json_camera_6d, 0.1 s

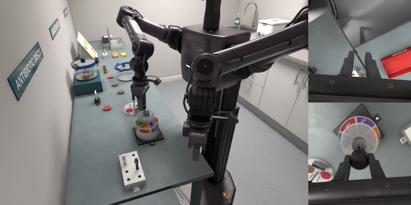R -58 15 960, 4 85 53, -30 51 -80, 34. L 134 163 623, 4 85 53, -26 52 -82, 21. Base. Camera 695, -4 -85 -53
{"right": {"position": [-0.058, 0.015, 0.960], "rotation": [0.953, 0.127, -0.274, -0.299, 0.514, -0.804], "gripper": 0.034}, "left": {"position": [0.134, 0.163, 0.623], "rotation": [0.964, 0.107, -0.243, -0.262, 0.516, -0.816], "gripper": 0.021}, "base": [0.000, 0.000, 0.000]}

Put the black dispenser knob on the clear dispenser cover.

{"right": {"position": [-0.040, 0.018, 0.955], "rotation": [0.993, 0.024, -0.117, -0.112, 0.532, -0.839], "gripper": 0.000}, "left": {"position": [0.134, 0.163, 0.623], "rotation": [0.964, 0.107, -0.243, -0.263, 0.515, -0.816], "gripper": 0.021}, "base": [0.000, 0.000, 0.000]}
